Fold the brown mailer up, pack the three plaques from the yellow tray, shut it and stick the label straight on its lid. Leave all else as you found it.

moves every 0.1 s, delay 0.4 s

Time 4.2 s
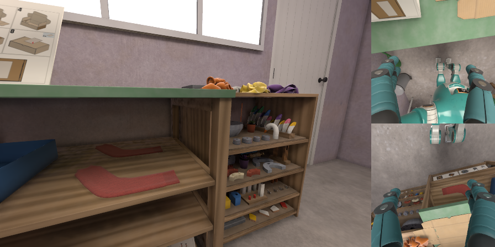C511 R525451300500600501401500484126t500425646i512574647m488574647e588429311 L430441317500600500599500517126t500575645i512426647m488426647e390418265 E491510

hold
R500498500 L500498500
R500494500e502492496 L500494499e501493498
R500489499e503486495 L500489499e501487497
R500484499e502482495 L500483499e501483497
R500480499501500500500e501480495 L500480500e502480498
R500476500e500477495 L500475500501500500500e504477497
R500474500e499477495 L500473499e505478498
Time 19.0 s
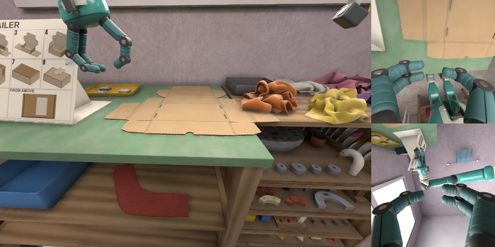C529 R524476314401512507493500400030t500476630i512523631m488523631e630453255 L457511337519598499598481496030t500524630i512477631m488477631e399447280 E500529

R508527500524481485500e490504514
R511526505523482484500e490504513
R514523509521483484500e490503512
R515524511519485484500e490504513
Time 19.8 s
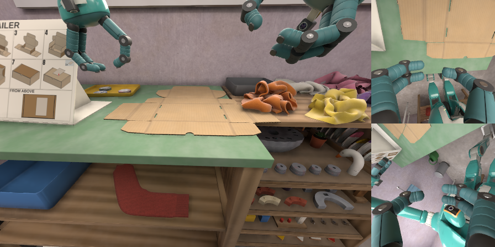C529 R529499309427564477564554446030t500476630i512523631m488523631e621458268 L457511337519598499598481496030t500524630i512477631m488477631e399447280 E500529

R517511518512492486500e493502508
R516506518511493488500e493501507
R515506517509493489500e493502506
R514504516508495489500e494501505
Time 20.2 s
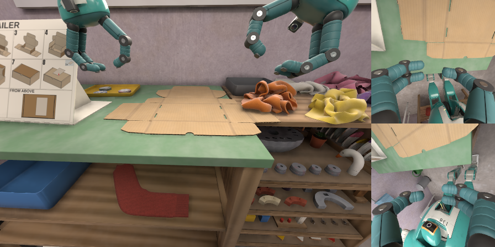C529 R537507317447583483584547471030t500476630i512523631m488523631e617459272 L457511337519598499598481496030t500524630i512477631m488477631e399447280 E500529

R513504514507496490500e495501505
R511503512506496491500e496502504
R510501511505497493500e496501504
R508500509505498494500e497501503
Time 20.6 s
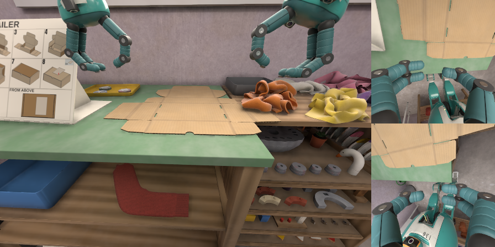C529 R544510324464593491593534487030t500476630i512523631m488523631e614460275 L457511337519598499598481496030t500524630i512477631m488477631e399447280 E500529

R507501507503499495500
R504500505502499497500
R502499503502499498500
R501500501
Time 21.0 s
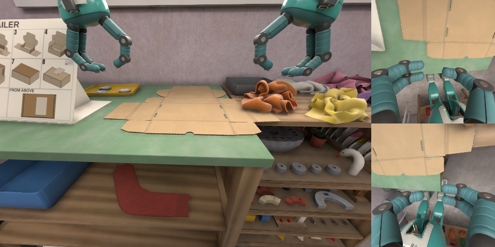C529 R549510330476597498597524494030t500476630i512523631m488523631e613460276 L457510337519598499598481496030t500524630i512477631m488477631e399447280 E500529

hold
hold
R498520504 L502521501
R496541507 L504542503
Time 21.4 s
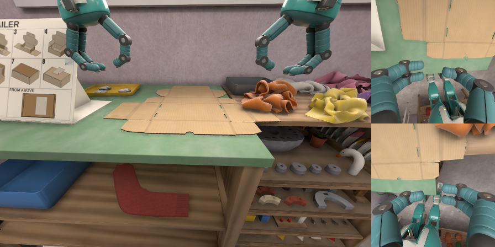C529 R551510332480598501598520496030t500476630i512523631m488523631e613460277 L457510337519598499598481496030t500524630i512477631m488477631e399447280 E500529

R495551509499500500500 L504552504
R495546509 L504547504
R496544505 L505545502e507519506
R496540503 L504540502
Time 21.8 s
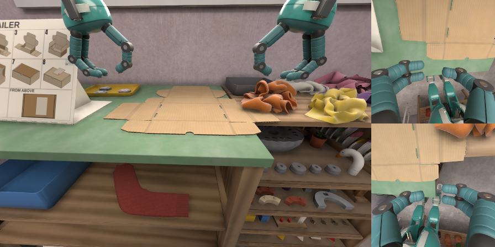C529 R550519333481598501598519496030t500476630i512523631m488523631e611464278 L458519337519598499598481496030t500524630i512477631m488477631e400451282 E500529

R498524502 L502524502
hold
L500500500501500500500
R500500499500500500500
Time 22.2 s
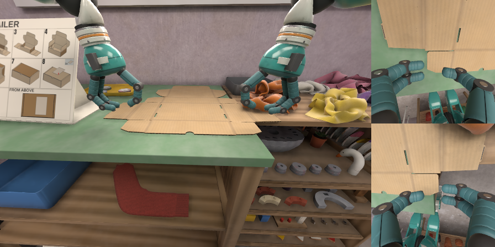C529 R548538336481598500598519496030t500476630i512523631m488523631e608473280 L459539339519598499598481496030t500524630i512477631m488477631e403460285 E500529

hold
hold
hold
R500505500500500501500 L500505500
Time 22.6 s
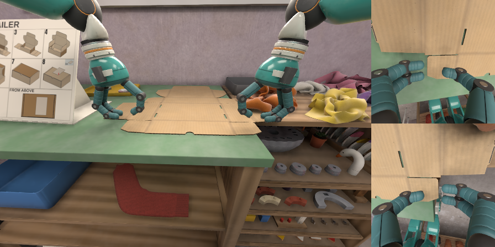C529 R548540336481598501598519496030t500476630i512523631m488523631e608475280 L460541339519598499598481496030t500524630i512477631m488477631e403461285 E500529

R500511501500500502500 L500510500
R501515501500500502500 L501514500
R501512501500500502500 L501513500
R500507500 L500508499
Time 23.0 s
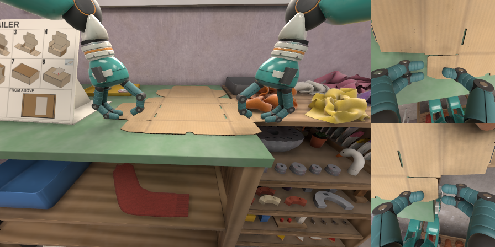C529 R548541336481598501598519496030t500476630i512523631m488523631e608475280 L460542339519598499598481496030t500524630i512477631m488477631e403462285 E500529

hold
hold
L500501500
L501501500
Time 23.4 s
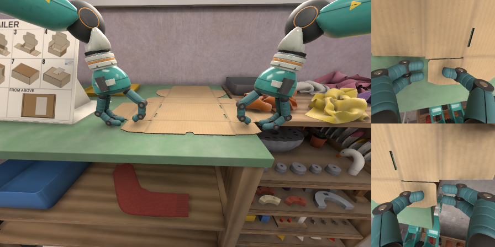C529 R548546336478598500597522496030t500476630i512523631m488523631e608478279 L460546339519598499598481496030t500524630i512477630m488477630e404464285 E500529

R496501500 L505501500
R491501501 L509502499i500499501
R489501501 L512502499m500499501
R490499501 L512501499
R492491500500500497500 L509494499500500501500
R492482500500500494500i500498499 L508486499500500502500
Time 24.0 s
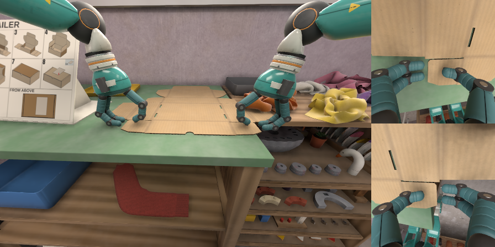C529 R548546336478598500597522496030t500476630i512523631m488523631e608478280 L460546339519598499598481496030t500524630i512477630m488477630e404464286 E500529

R491477501500499494500 L509479500500500503500i500505499m500505499
R489478500500499496500i500495498m500495498 L511476500500500503500
R487480500500500496500 L514479499500501503500i500507498m500507498
R486483501500500496500i500495498m500495498 L515482499500501503500i500508498m500508498
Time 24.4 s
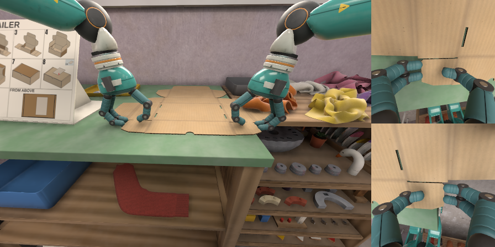C529 R545544336482598500598518495034t500476630i512526632m488526632e605476282 L463545339516599499599484496035t500524630i512472632m488472632e407462287 E500529

R490490501i500496499 L511490499i500506498m500506498
Ri500500501m500500501 Li500500499m500500499
Rm500501501 L501499500i500498500m500498500
hold
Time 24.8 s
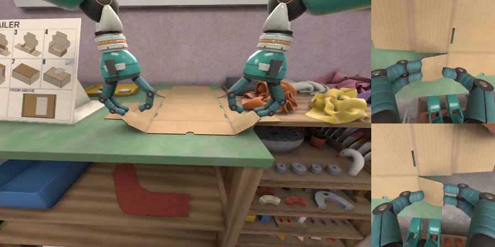C529 R540535337488599500599512495031t500476630i512523630m488523630e600471285 L467536338512599500599488496031t500524630i512476631m488476631e411457288 E500529

Ri500501500m500501500
hold
R506502498500500502500 L489501502500500498500
R515504496500502506500 L470504505500502494500
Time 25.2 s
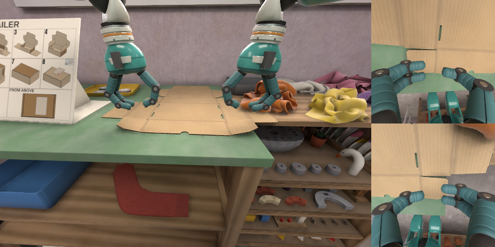C529 R539533337490599500599510496029t500476630i512522631m488522631e599471286 L469534338510599500599490496029t500524630i512478630m488478630e412457289 E500529

R519512496500502507500 L463512506500502493500
R515522497500501505500 L473522504500501495500
R507527498500501503500 L488527502e495512498
R502525500 L497524501
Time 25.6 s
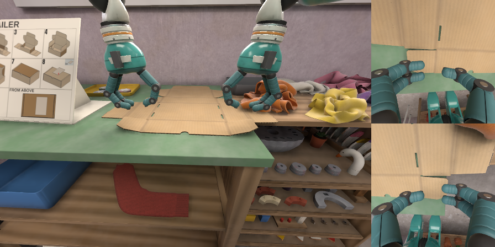C529 R541534336488599500599512495030t500476630i512523631m488523631e603472284 L466534339513599499599487495029t500524630i512478630m488478630e407458286 E500529

R496515500 L504515500
R492505500 L508506499
R489499501 L511499499
R488497501 L512497499
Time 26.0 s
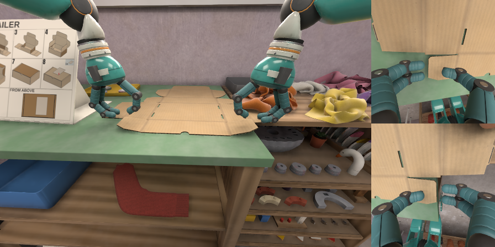C529 R546542335481598501598519493030t500476630i512523631m488523631e607476281 L456542340519598499598481494029t500524630i512478630m488478630e403462285 E500529

R490494501500500499500 L511494499
R491489501500499497500 L510488499500501502500
R492484501500500496500 L508484499500500504500
R493482501500500496500 L507483499500500504500
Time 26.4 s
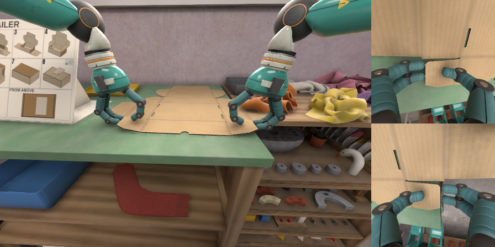C529 R543545335481598501598519493030t500476630i512523631m488523631e605478282 L459546340518598499598482494030t500524630i512477630m488477630e405464286 E500529

R492484500499500496500 L508484499500500504500
R490485501499500496500 L510484500500500504500
R491489501500500497500 L509489500500500503500i500501500
R495494500
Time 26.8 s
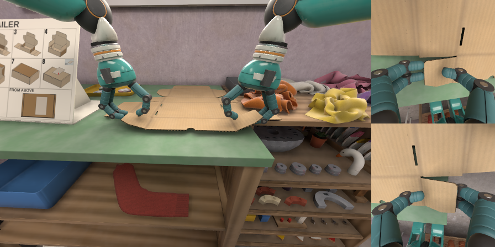C529 R539541336484599501599516493030t500476630i512523631m488523631e601475284 L463541340516599499599484493030t500524630i512477631m488477631e407461287 E500529

hold
Ri500498500m500498500
Li500502499
Ri500497499
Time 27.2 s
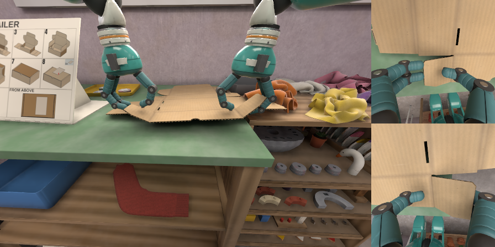C529 R536534336489599500599511493031t500476630i512524631m488524631e597472287 L467535340510599499599490493031t500524630i512476631m488476631e411457288 E500529

Rm500498499 Li500503499
Lm500502500
Ri500497499m500497499 L501500499
R498502492500499501500i500497499 L500500491
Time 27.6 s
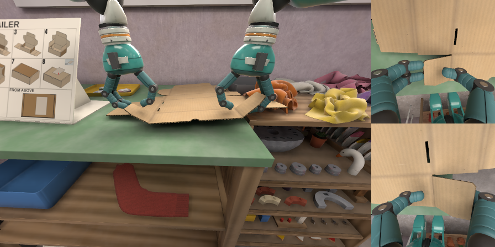C529 R535534336490599500599510493032t500476630i512524631m488524631e597472287 L467535340510599499599490493031t500524630i512476631m488476631e411457288 E500529

R497504482500498502500 L499500480500499499500
R496505476500498502500i500497499m500498499 L498500474500498499500
R496505476500498503500 L498500473500498500500i500503499
R496506476 L498501474500498500500
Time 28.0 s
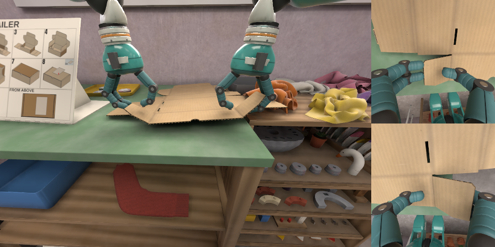C529 R535534336490599500599510493031t500476630i512524631m488523631e598472286 L467534339510599499599490494031t500524630i512476631m488477631e410457288 E500529

R496506476500499502500 L498501474e488492492
R495505476500498503500i500498499 L498500474499498500500
R496505476500498503500 L498500474499498500500
R496506476500498503500 L498501474499498500500
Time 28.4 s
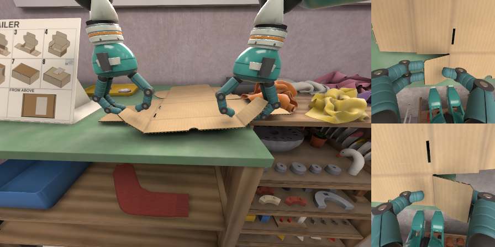C529 R534536326486599500599514496030t500476630i512523631m488523631e603473283 L466534329511599500599490496030t500524630i512477631m488477631e403454284 E500529

R496506477500498503500 L498501474500498500500m500501499
R496507477499498503500e508501494 L498500474500498500500i500501500
R496507477499498503500 L499500474500498500500
R497505484i500499500m500499500 L499500482
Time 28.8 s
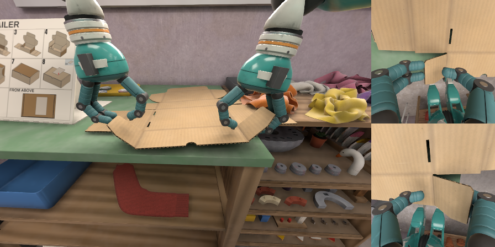C529 R532539316482598500598518498029t500476630i512522630m488522630e608475280 L465535318511599500599489499030t500524630i512478630m488477631e398452281 E500529

R499502493500499501500
L500500500499500500500
Ri500500499m500500499
Li500500501m500499500
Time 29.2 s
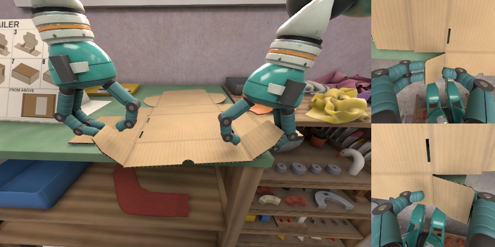C529 R530542306478598499598522501029t500476630i512522630m488522630e611476278 L465535307511599501599489502029t500524630i512478630m488478630e395450278 E500529

R500499500 L501500500
R498495500500500503500i500499500 L507495500500500501500
R496491501500500506500i500499501 L514491500500500503500
R495489500500500507500m500499501 L518490500500500504500i500501499
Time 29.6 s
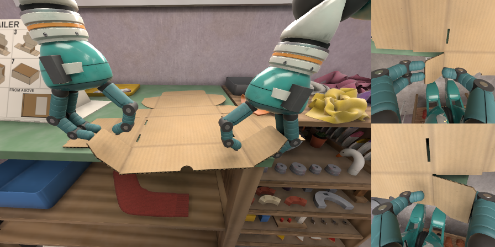C529 R530542305477597499597523502030t500476630i512522630m488522630e611476277 L465534306511599500599489502029t500524630i512478630m488478630e395450278 E500529

R493489500500500508500 L519493500500500504500
R491490500500500507500 L520495501500500503500e523494512
R493492500500500506500 L517497500500500502500
R504498500m500498499 L499496500500500496500
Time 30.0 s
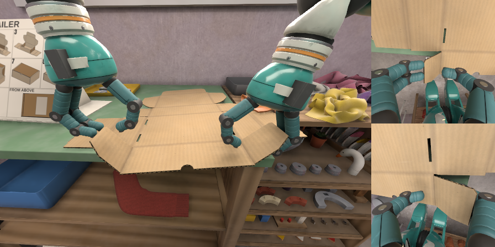C529 R529539305472596499596528502031t500476630i512523631m488524630e613476276 L468532306508600500600492502030t500524630i512477631m488477630e399449281 E500529

R515503501i500499499 L480494499500500489500
R518504503m500500499 L468497499500500485500
R517503505499500498500 L468505499500500484500
R515502506 L475520499500500485500
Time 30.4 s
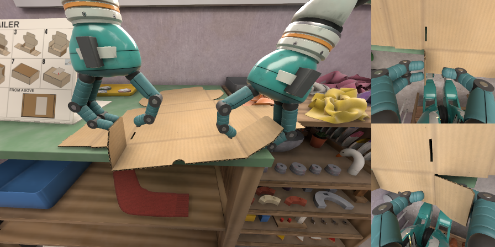C529 R526536305464593499593536502030t500476630i512523631m488523631e614476275 L475530306504600500600496502030t500524630i512477630m488477630e406447284 E500529

R511500506500500498500 L487529501500500487500i500499500
R497498504500500501500 L507520501500500490500
R481496501500500505500i500501500 L526505501501500492500e507506508
R473496500500500508500 L536497500501500492500e513503513
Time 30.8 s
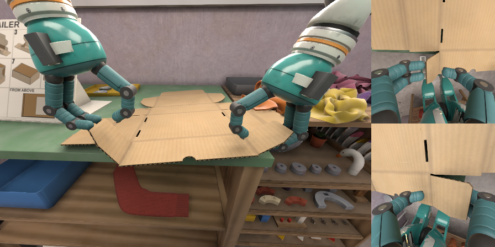C529 R533537306464593499593536501030t500476630i512522630m488522630e619475271 L465529306523597500597477502030t500524630i512478630m488477630e389450273 E500529

R471497500500500508500m500500501 L536496500500500492500
R468500499500500507500 L536500500499500493500i500501500
R466503499500500506500m500499500 L535503500500500494500
R472511499500500504500 L527512500500500496500
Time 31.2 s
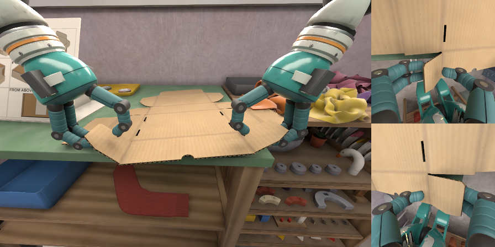C529 R530536308461592499592539502030t500476630i512523630m488523630e617477272 L469537306540592501592460501030t500524630i512477630m488477630e386457272 E500529

R484514500i500498500 L516514500i500501500
R504498500501501498500 L496498500500499502500
R522478503501500494500i500497499 L478482502500500505500
R531478514500500491500i500497499m500498499 L469480513501500508500i500501501
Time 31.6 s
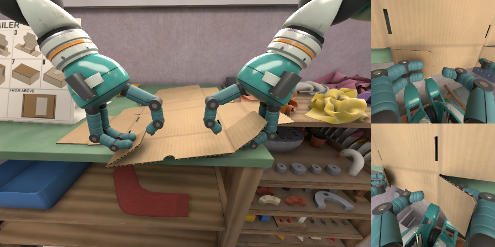C529 R516537308452588498588548502031t500476630i512524631m488524631e611482276 L484537306548588501588452501030t500524630i512477630m488476630e393461278 E500529

R530490527500500490500i500498499 L470490525500500510500i500500501e500486498
R524499541500500491500 L475498540499500509500e509494507
R519502549500500492500 L480501549500500508500e516501513
R516505552500500492500 L482504552500500507500e520506516
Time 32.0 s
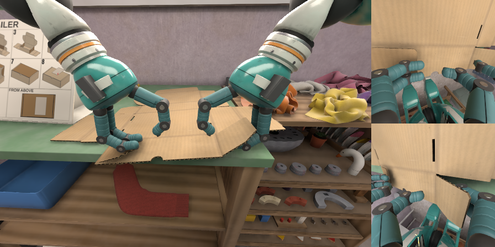C529 R518535308455589499589545502031t500476630i512523631m488524631e612479276 L482536307545589501589455502030t500524630i512477630m488477630e392459277 E500529

R515504552500500493500i500501500 L484503553501500507500
R516507550500500494500 L483506551501500507500
R517509549501500494500 L482508548501500506500
R519512544501500494500 L480511543500500506500
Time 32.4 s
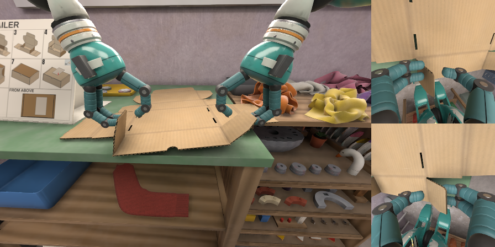C529 R530533327468595499595532501030t500476630i512522630m488523630e606475281 L469534324532595500595468502030t500524630i512477631m488477630e397457280 E500529

R519513536501500494500 L479513536501500506500
R512509521501500496500 L486509521
hold
R501500500
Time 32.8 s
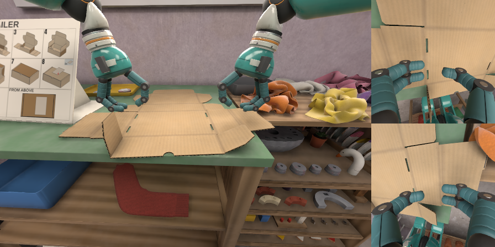C529 R538536348476597499597524501030t500476630i512523630m488523630e592476289 L461537346523597500597477502030t500524630i512477631m488477630e408462287 E500529

hold
hold
hold
hold
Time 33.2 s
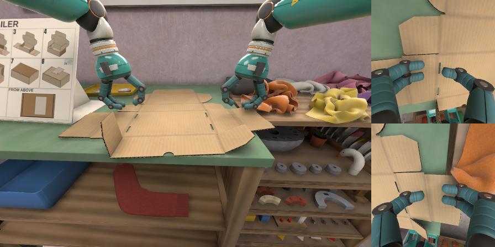C529 R542539356481598499598519501030t500476630i512523630m488523630e588476290 L456540353520598500598480502030t500524630i512477631m488477630e411464289 E500529

R499500501 L500500500
hold
hold
hold
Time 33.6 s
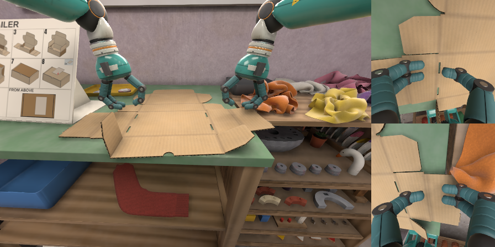C529 R542539356481598499598519501030t500476630i512523630m488523630e588476290 L456540353519598501598481502030t500524630i512477631m488477630e411464289 E500529

R498494483 L511498493505499505500t500509500i500491500m500492501
R497488466500501500500 L522496484510498510500t500512506i500483510m500484511
R499487458 L527493480513497511500t500518514i500476515m500476516
R500492457500501500500e531491484 L526495479513497511500t500523514i500481512m500481512
